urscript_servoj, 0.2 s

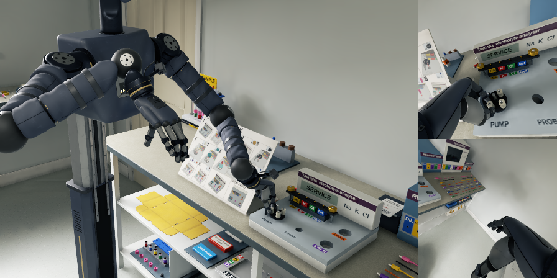R joints 68 61 -46 126 64 -96 53, 487 -257 459, 0 0 -100, 100 0 0, 96, tips 15 -12 123, 21 106 124, 4 106 125, -13 107 122, -28 104 102. L joints 41 20 -66 72 10 -101 146, 562 223 83, 28 5 -96, 7 -100 -3, 3, tips 16 -35 124, 15 -61 125, 7 -45 62, -10 -43 56, -22 -42 51. Torso joints 918. Base. Camera 1116 -1002 894, -52 76 -39, 82 57 3
servoj([1.1848, 1.0674, -0.7984, 2.1969, 1.1116, -1.6684, 0.9231]) # right
rq_move(0) # right
set_thumb([0.015, -0.012, 0.123]) # right
set_index([0.021, 0.106, 0.124]) # right
set_middle([0.004, 0.106, 0.125]) # right
set_ring([-0.013, 0.107, 0.122]) # right
set_little([-0.028, 0.104, 0.102]) # right
servoj([0.7099, 0.3443, -1.1475, 1.2646, 0.1713, -1.7678, 2.5411]) # left
rq_move(247) # left
set_thumb([0.016, -0.035, 0.124]) # left
set_index([0.015, -0.061, 0.125]) # left
set_middle([0.007, -0.045, 0.062]) # left
set_ring([-0.010, -0.043, 0.056]) # left
set_little([-0.022, -0.042, 0.051]) # left
set_torso([0.918])
set_base([0.000, 0.000, 0.0000])

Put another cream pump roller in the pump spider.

servoj([0.7113, 0.3458, -1.1461, 1.2696, 0.1722, -1.7724, 2.5398]) # left
rq_move(241) # left
set_thumb([0.017, -0.033, 0.124]) # left
set_index([0.015, -0.063, 0.125]) # left
set_ring([-0.010, -0.042, 0.056]) # left
set_little([-0.021, -0.042, 0.051]) # left
set_base([0.000, 0.000, -0.0004])
